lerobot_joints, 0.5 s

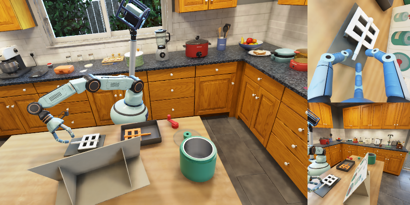R joints 136 70 41 42 102 -60, -372 -526 71, 64 -16 -75, 9 -96 28, 38, tips 0 -27 147, 24 14 147, -24 13 146. Torso joints 166. Base. Camera 219 -1315 742, -7 86 -51, 100 3 -9
{"j1.pos": 136.1, "j2.pos": 69.6, "j3.pos": 40.7, "j4.pos": 41.6, "j5.pos": 101.8, "j6.pos": -59.7, "grip.pos": 27, "thumb_x.pos": 0.0, "thumb_y.pos": -26.7, "thumb_z.pos": 146.9, "index_x.pos": 23.5, "index_y.pos": 13.7, "index_z.pos": 146.8, "middle_x.pos": -23.8, "middle_y.pos": 13.0, "middle_z.pos": 146.3, "t1.pos": 166.4, "forward.pos": 0.0, "left.pos": 0.0, "turn_left.pos": 0.0}

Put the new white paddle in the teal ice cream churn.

{"j1.pos": 134.5, "j2.pos": 68.6, "j3.pos": 46.4, "j4.pos": 41.8, "j5.pos": 97.3, "j6.pos": -61.7, "grip.pos": 27, "thumb_x.pos": 0.0, "thumb_y.pos": -26.7, "thumb_z.pos": 146.9, "index_x.pos": 24.2, "index_y.pos": 13.3, "index_z.pos": 146.9, "middle_x.pos": -23.6, "middle_y.pos": 13.8, "middle_z.pos": 146.5, "t1.pos": 166.4, "forward.pos": 0.0, "left.pos": 0.0, "turn_left.pos": 0.0}
